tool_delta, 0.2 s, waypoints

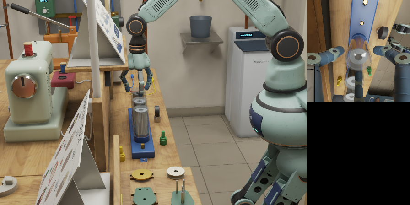R -70 616 1677, -1 100 -1, 96 0 -29, 67, tips 0 -42 146, 36 21 146, -36 21 146. Base. Camera 747, -1 37 93, 100 2 0

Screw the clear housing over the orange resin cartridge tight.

R500500501500500496501t500500500i500500500m500500500 B500500500
